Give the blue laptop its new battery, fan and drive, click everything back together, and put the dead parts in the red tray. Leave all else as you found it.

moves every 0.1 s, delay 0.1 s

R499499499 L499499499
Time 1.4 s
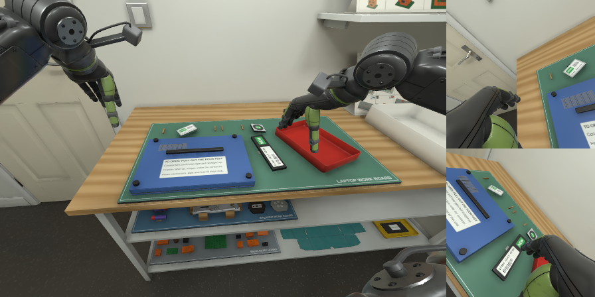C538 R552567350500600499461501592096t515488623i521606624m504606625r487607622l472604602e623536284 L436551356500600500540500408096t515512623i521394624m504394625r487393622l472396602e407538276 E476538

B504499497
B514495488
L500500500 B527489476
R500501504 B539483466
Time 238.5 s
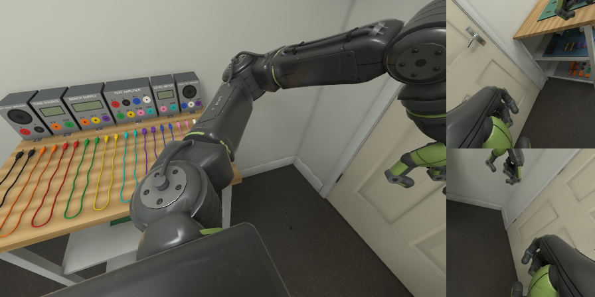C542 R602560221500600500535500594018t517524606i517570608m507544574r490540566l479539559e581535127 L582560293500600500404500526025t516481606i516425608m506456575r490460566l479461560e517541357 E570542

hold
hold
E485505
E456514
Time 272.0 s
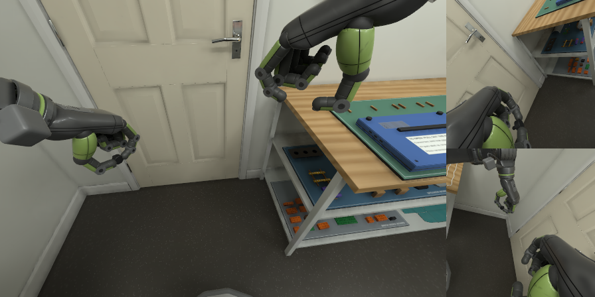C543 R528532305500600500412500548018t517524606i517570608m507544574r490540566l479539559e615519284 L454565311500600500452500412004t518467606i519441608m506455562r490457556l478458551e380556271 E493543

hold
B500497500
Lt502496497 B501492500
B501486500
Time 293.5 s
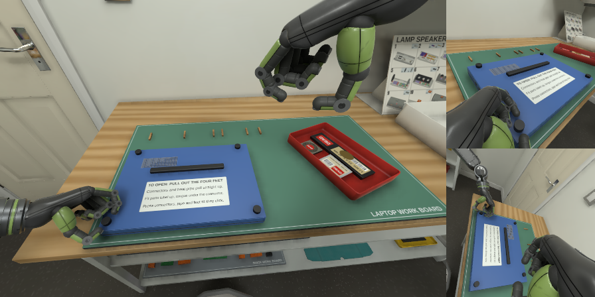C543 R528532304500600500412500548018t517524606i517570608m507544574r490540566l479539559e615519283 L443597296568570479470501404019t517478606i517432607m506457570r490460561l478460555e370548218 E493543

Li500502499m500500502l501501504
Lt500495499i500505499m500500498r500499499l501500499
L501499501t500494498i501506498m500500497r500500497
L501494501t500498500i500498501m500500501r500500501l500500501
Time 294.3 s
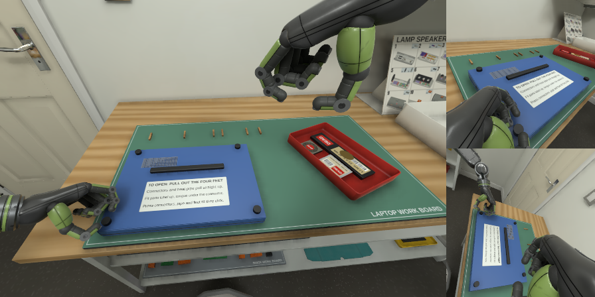C543 R528532304500600500412500548018t517524606i517570608m507544574r490540566l479539559e615519283 L443593296568571480471501404015t517475606i517432608m506457574r490460566l479461559e370547217 E493543

hold
hold
hold
L500499501501503502500t500495500i500505500
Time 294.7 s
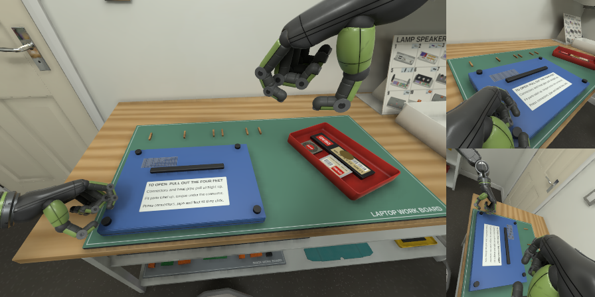C543 R528532304500600500412500548018t517524606i517570608m507544574r490540566l479539559e615519283 L443591296568570479470501404016t517475607i517432608m506457574r490460566l479461559e370547216 E493543

L500499501502507505500
L501499502503512508500i500505500
L502499502504516511500i501505500
L502498502507520513500t501499500i501505500
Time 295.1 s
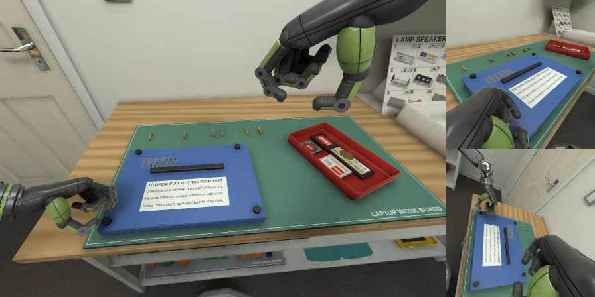C543 R528532304500600500412500548018t517524606i517570608m507544574r490540566l479539559e615519283 L443591296558577474458501409008t517470607i518437608m506457574r490460566l479461559e370550220 E493543

L502498502509523514500t501498500i501505500
L502498501510524514500t500497500i500505500
L502499501512524513500t499496500i500505500e501513527
L501499500513524512500t500496500i501505500
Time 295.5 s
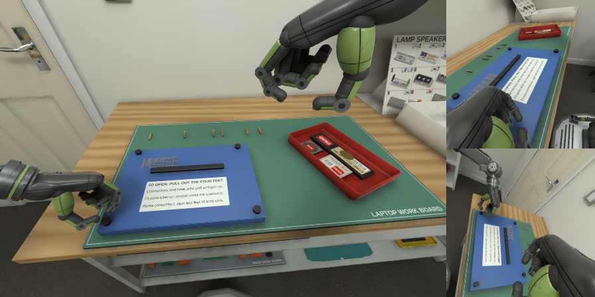C543 R528532304500600500412500548018t517524606i517570608m507544574r490540566l479539559e615519283 L443591297534589470433500426004t518468607i519442608m506457574r490460566l479461559e369559232 E493543

L501499499514524511500t500496500i501505500
L502499499515523509500
L501499499515523507500t500497499
L500499498513520505500t500497499i500501499
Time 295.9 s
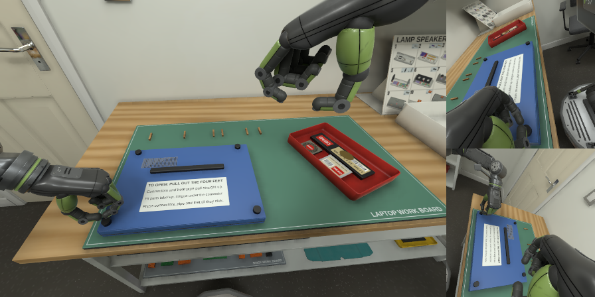C543 R528532304500600500412500548018t517524606i517570608m507544574r490540566l479539559e615519283 L442592297507599485409500459000t517463607i519448608m506457574r490460566l479461559e370563240 E493543

L500499498511517504500t500496500
L500499499509513503500t500496500
L501499500506508501500t500496500
L501500500t500499499i500503499m500500499
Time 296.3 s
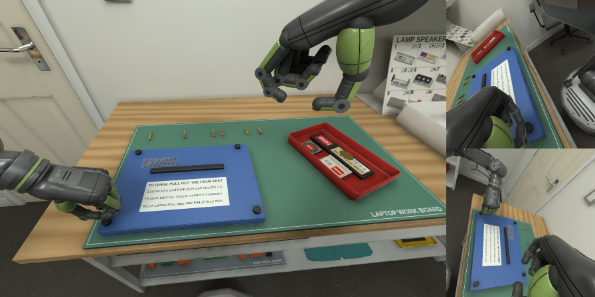C543 R528532304500600500412500548018t517524606i517570608m507544574r490540566l479539559e615519283 L441592297500600500402500481000t517460607i519448608m506457574r490460566l479461559e370563242 E493543

L500500500500501500500t500499498m500500497r500500498l500499498
Li501504498r500500497l500500497
Lm500500497r500500497
Lm500500497r500500497l500500498
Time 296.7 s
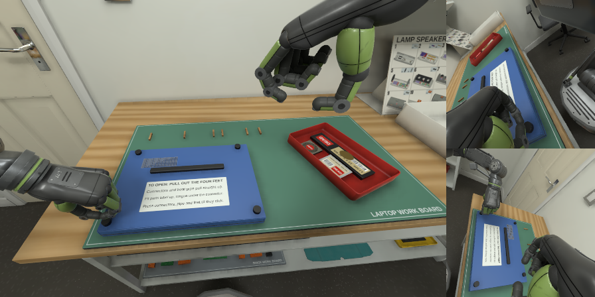C543 R528532304500600500412500548018t517524606i517570608m507544574r490540566l479539559e615519283 L441592297500600501401500483000t517461606i519449608m506457571r490460563l478461557e370564242 E493543

L501502500i500502499r500499498
L500506500l501499499
L500507499r500499499
L500507499
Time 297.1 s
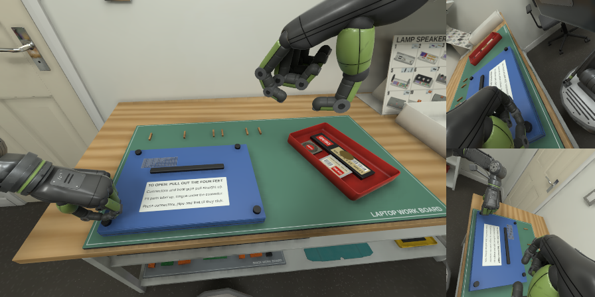C543 R528532304500600500412500548018t517524606i517570608m507544574r490540566l479539559e615519283 L441594297500600500401500483000t517461606i519449608m506457569r490459561l479460556e370564242 E493543

L500508500l500500499
L499510500
L499511500t501495498i501504498
L499513500500501500500t502489496i502509496m500499499
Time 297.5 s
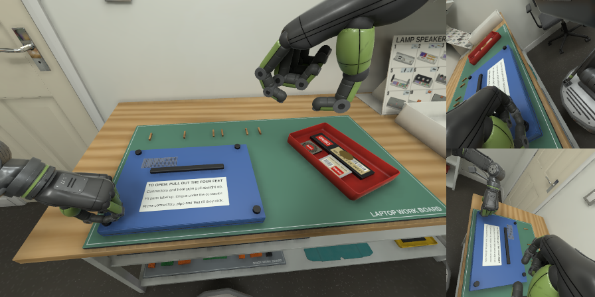C543 R528532304500600500412500548018t517524606i517570608m507544574r490540566l479539559e615519283 L441596297500600501401500483000t517461605i520450606m506457569r490459561l479460555e370564241 E493543

L499513500t503484492i503513492m500499498r500500498l500499499
Li502513493m500500497l500499498
L499507500m500500497r500499497
L499502500m500500497l500499498
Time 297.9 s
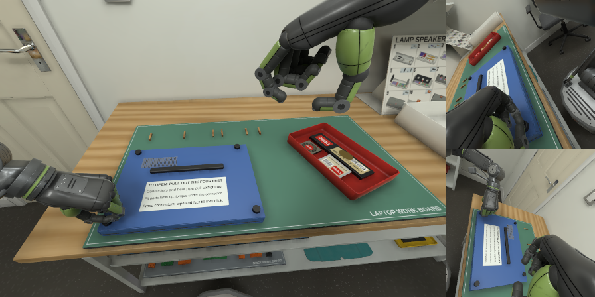C543 R528532304500600500412500548018t517524606i517570608m507544574r490540566l479539559e615519283 L441596298501600502401501484000t517460604i520450605m507456566r490459559l478459553e370564241 E493543

L499494500r500499498l500499498
L499487500m500499498
L500488500r499499499
hold
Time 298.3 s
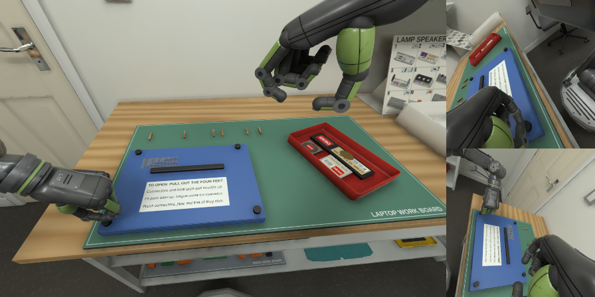C543 R528532304500600500412500548018t517524606i517570608m507544574r490540566l479539559e615519283 L441593297500600501401501484000t517460606i520450607m507455563r490457557l478458551e370564241 E493543

L501498500
Lr500500499
L500498500
L500493500t501494498i500503498m500501502r500501502l500501501
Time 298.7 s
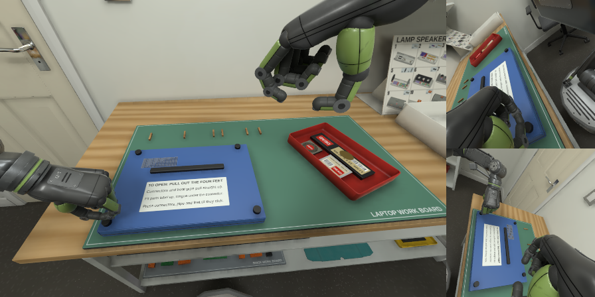C543 R528532304500600500412500548018t517524606i517570608m507544574r490540566l479539559e615519283 L441592297500600501401500484000t517460606i520450607m507455563r490457556l478458551e370564242 E493543

L499486500t498513507i497483507m500501506r500502506l501501503
L494477500t497527509i495467509m500501510l501502507
L488471499t497529508i496468508r500501507l501502506
L479468498t499520503m500500505r500501505
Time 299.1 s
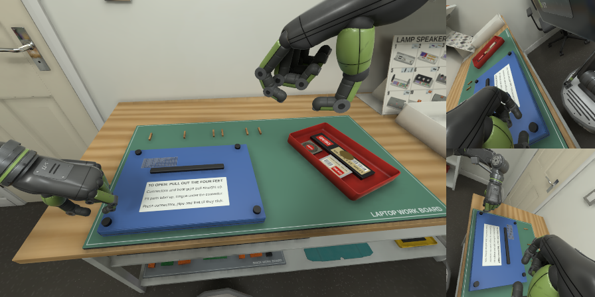C543 R528532304500600500412500548018t517524606i517570608m507544574r490540566l479539559e615519283 L439585297500600501401501484021t515477614i516427616m507456571r490459562l479460556e370563243 E493543

L472467496i500494500l500501502
L472470496
L477476497l500500501
L484483498t501500500
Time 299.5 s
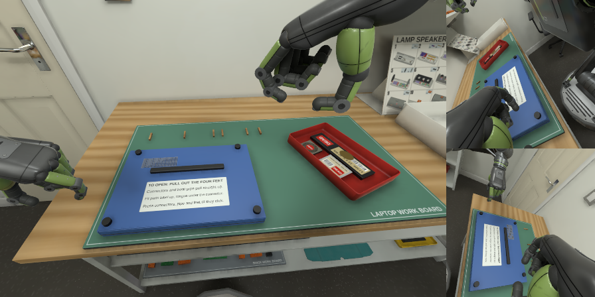C543 R528532304500600500412500548018t517524606i517570608m507544574r490540566l479539559e615519283 L428571296501600501401501484040t514491615i515416617m507456574r490460566l478461559e370559240 E493543

L490488499
L495494500
hold
hold
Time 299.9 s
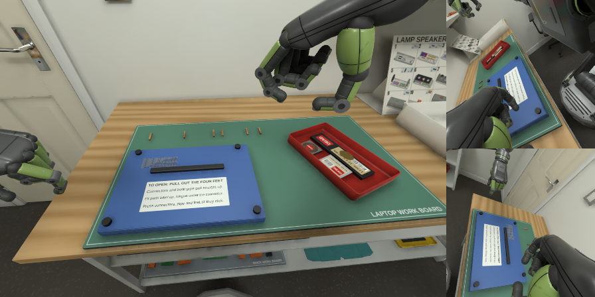C543 R528532304500600500412500548018t517524606i517570608m507544574r490540566l479539559e615519283 L424567295501600501401501484040t515491615i515416616m507456574r490460566l478461559e370558239 E493543

hold
hold
hold
hold
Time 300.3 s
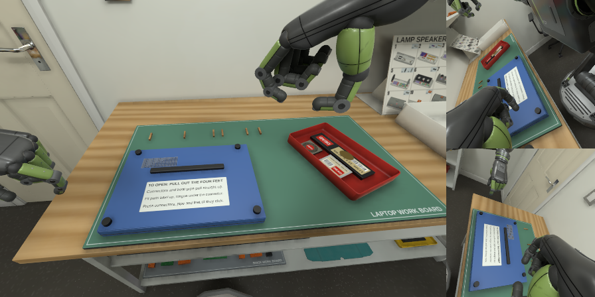C543 R528532304500600500412500548018t517524606i517570608m507544574r490540566l479539559e615519283 L424567295500600501401501484040t515491615i515416616m507456574r490460566l478461559e370558239 E493543

hold
hold
hold
hold
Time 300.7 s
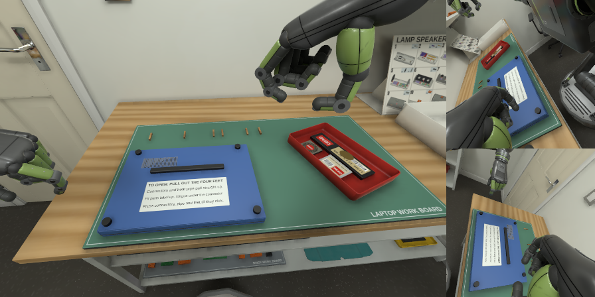C543 R528532304500600500412500548018t517524606i517570608m507544574r490540566l479539559e615519283 L424567295500600501401501484040t515491615i515416616m507456574r490460566l478461559e370558239 E493543

done
